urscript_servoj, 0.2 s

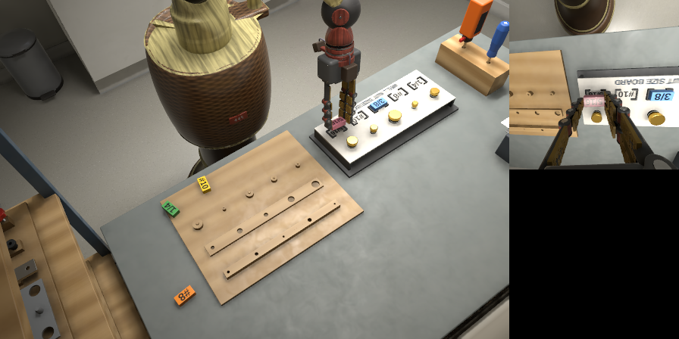R joints -30 3 36 114 -27 22 49, 446 187 93, 20 -8 -98, -8 99 -10, 43. Torso joints 261. Base. Camera 1026 -256 891, -55 19 -81, 45 89 -9
servoj([-0.5246, 0.0564, 0.6207, 1.9841, -0.4739, 0.3830, 0.8628])
rq_move(172)
set_torso([0.261])
set_base([0.000, 0.000, 0.0000])

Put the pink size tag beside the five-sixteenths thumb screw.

servoj([-0.5235, 0.0604, 0.6309, 1.9797, -0.4854, 0.3708, 0.8749])
rq_move(190)
set_base([0.000, 0.000, 0.0001])
